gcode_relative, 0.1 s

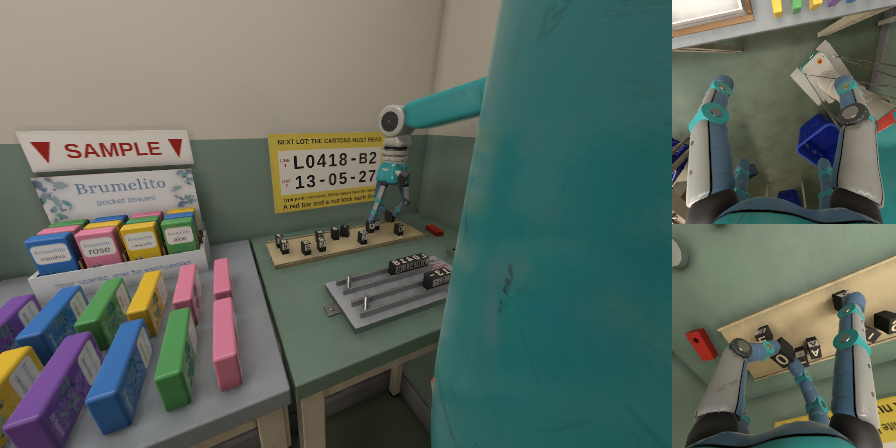R 315 -682 73, 0 0 -100, 98 -22 0, 16, tips 0 -15 122, 81 0 120, 0 14 121, -85 0 117. L 378 179 345, 0 0 -100, 0 -100 0, 126, tips 0 73 123, 73 0 123, 0 -73 123, -73 0 123. Base. Head -60 22. Camera 123 -80 285, 47 -80 -37, -86 -51 0

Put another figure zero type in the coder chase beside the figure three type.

T1 G91 G1 X-9.8 Y14.6 Z0.2 A-0.1 B0.0 C11.0 S1.1
T1 M100 (middle) 0.0 1.0 1.1
T1 M100 (ring) 1.0 0.0 -0.2
